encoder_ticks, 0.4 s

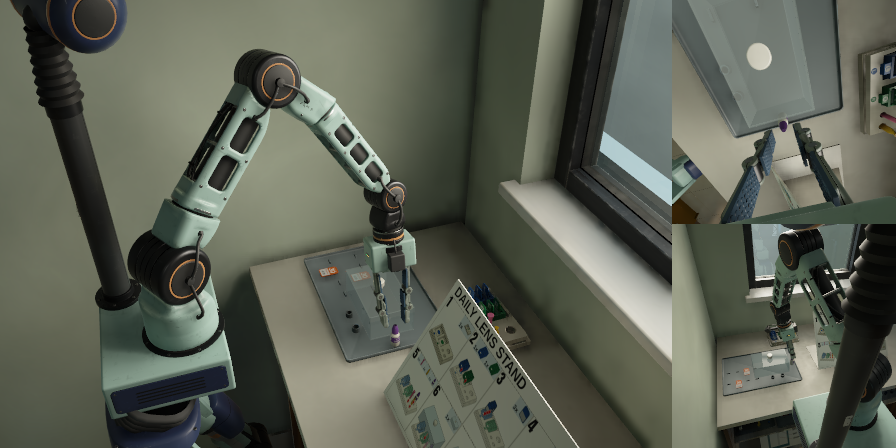R joints -29 38 -18 113 -2 33 107, 465 53 89, 0 -21 -98, 100 -2 0, 34. Torso joints 385. Base. Camera 63 -978 1110, 22 79 -58, 96 -29 -4
1717,2484,1845,3331,2030,2429,3264,34,385,0,0,2048

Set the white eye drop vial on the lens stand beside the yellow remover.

1732,2529,1857,3325,2045,2390,3260,34,385,0,0,2048
